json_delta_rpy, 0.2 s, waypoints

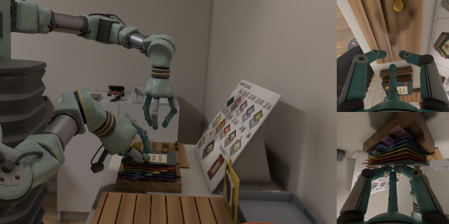R 468 -4 890, 62 53 -58, -35 85 40, 5, tips 0 -11 146, 9 5 147, -9 5 146. L 521 241 917, -1 1 -100, 97 24 0, 34, tips 0 25 146, 22 -12 146, -22 -13 146. Base. Camera 414 -905 1168, 12 98 -18, 99 -11 6

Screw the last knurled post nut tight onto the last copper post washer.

{"right": {"position": {"x": 0.0, "y": -0.1, "z": -2.2}, "rotation": {"roll": -0.1, "pitch": 0.2, "yaw": 0.0}, "grip": 0.06, "thumb": {"thumb_x": 0.0, "thumb_y": -5.0, "thumb_z": 2.3}, "index": {"index_x": 0.1, "index_y": -0.1, "index_z": 0.1}, "middle": {"middle_x": -0.3, "middle_y": 0.3, "middle_z": 0.2}}, "left": {"position": {"x": 26.6, "y": 61.8, "z": -0.5}, "rotation": {"roll": 0.0, "pitch": 0.1, "yaw": 11.5}, "thumb": {"thumb_x": 0.0, "thumb_y": -0.8, "thumb_z": 0.0}, "index": {"index_x": 0.2, "index_y": 0.0, "index_z": 0.0}, "middle": {"middle_x": -0.1, "middle_y": -0.1, "middle_z": -0.1}}, "base": {"forward": -0.2, "left": -0.1, "turn_left": 0.0}}
